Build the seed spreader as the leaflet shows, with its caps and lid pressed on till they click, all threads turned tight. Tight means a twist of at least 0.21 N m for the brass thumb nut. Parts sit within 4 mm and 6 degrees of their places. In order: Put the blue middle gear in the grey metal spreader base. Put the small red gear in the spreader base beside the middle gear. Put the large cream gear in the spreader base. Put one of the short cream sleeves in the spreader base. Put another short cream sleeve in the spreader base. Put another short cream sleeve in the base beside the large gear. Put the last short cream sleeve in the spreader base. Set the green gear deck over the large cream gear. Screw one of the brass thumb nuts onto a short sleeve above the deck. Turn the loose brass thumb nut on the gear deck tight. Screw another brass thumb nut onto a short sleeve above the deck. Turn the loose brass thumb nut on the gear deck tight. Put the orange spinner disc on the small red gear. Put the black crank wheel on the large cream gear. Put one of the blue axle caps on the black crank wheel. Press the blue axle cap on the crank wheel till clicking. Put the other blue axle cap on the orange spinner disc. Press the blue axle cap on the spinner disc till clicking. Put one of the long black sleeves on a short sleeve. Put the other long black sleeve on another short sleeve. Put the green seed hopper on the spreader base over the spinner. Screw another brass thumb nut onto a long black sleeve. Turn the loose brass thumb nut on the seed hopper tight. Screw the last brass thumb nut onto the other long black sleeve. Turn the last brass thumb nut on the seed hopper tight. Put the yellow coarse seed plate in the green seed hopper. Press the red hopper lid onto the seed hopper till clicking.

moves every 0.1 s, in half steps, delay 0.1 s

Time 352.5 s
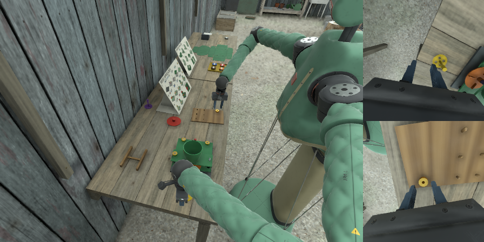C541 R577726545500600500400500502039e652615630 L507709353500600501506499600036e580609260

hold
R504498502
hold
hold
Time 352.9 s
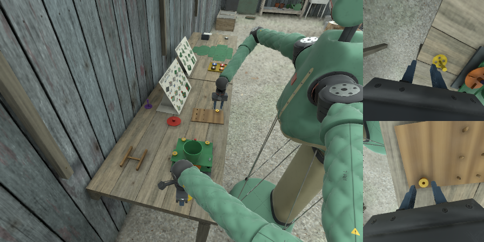C541 R577726545500600500400500502039e652616630 L507709353500600501506499600036e580609260

hold
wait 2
R503510499
R503520499
R500526500
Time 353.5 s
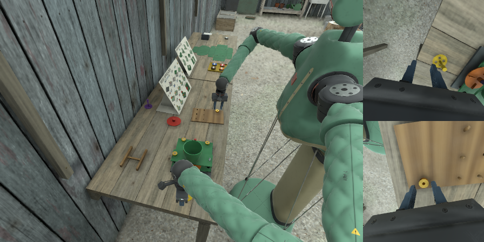C541 R577728545500600500400500502039e652616630 L507709353500600501506499600036e580609260

R500526500
R503522499
R502516501500500500461
hold
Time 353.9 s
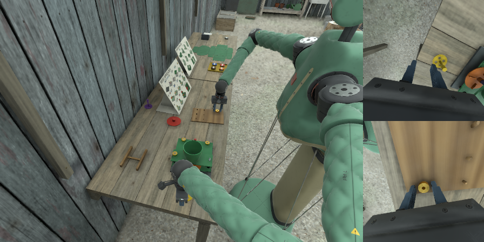C541 R577733545500600500400500502039e650619629 L507709353500600501506499600036e580609260

R502500501
hold
R503496499
R501482498
R501466494501496503500
